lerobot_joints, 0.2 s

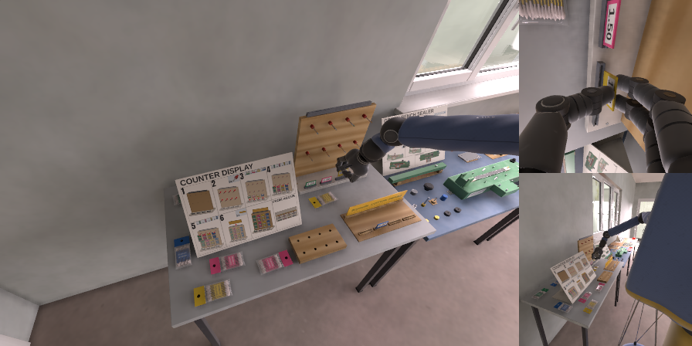R joints 91 59 -117 99 -41 -21 108, 853 -454 855, 47 1 -88, 85 27 45, 0, tips 0 0 171, 15 20 180, -15 19 180. Torso joints 777. Base. Camera 138 -15 1596, 71 -5 -70, -8 -100 -1
{"j1.pos": 90.6, "j2.pos": 59.0, "j3.pos": -116.9, "j4.pos": 99.0, "j5.pos": -40.7, "j6.pos": -20.6, "j7.pos": 108.0, "grip.pos": 0, "thumb_x.pos": 0.0, "thumb_y.pos": 0.2, "thumb_z.pos": 170.7, "index_x.pos": 15.2, "index_y.pos": 19.7, "index_z.pos": 180.4, "middle_x.pos": -15.2, "middle_y.pos": 19.2, "middle_z.pos": 180.0, "t1.pos": 777.1, "forward.pos": 0.0, "left.pos": 0.0, "turn_left.pos": 0.0}

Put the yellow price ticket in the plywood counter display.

{"j1.pos": 90.4, "j2.pos": 58.4, "j3.pos": -116.8, "j4.pos": 98.1, "j5.pos": -41.5, "j6.pos": -19.3, "j7.pos": 108.1, "grip.pos": 0, "thumb_x.pos": 0.0, "thumb_y.pos": 2.4, "thumb_z.pos": 169.8, "index_x.pos": 15.2, "index_y.pos": 14.7, "index_z.pos": 178.9, "middle_x.pos": -15.2, "middle_y.pos": 14.5, "middle_z.pos": 178.4, "t1.pos": 777.1, "forward.pos": 0.0, "left.pos": 0.0, "turn_left.pos": 0.0}
